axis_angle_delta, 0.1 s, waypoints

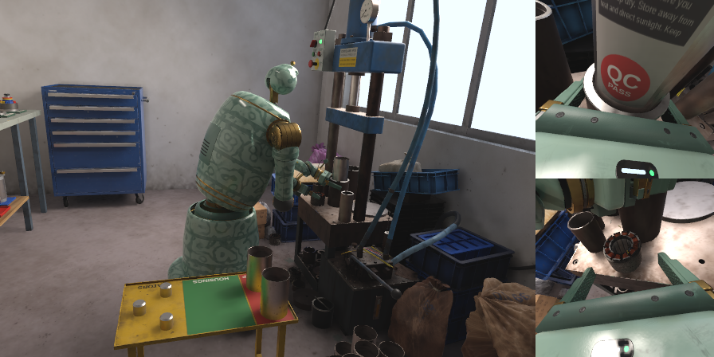R 534 135 519, 84 20 -51, 24 -97 1, 110. L 708 110 567, 71 -63 -32, -66 -75 0, 106. Base. Camera -407 -1512 1141, 37 89 -28, 93 -37 5

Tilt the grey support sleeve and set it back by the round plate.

right position: 0.0 0.1 0.1; rotation: 0.24 -0.30 0.92 0.6; gripper: 11.0
left position: 0.4 0.3 0.1; rotation: 0.54 -0.64 0.55 0.9; gripper: 9.6
base: 0.0 0.0 0.0
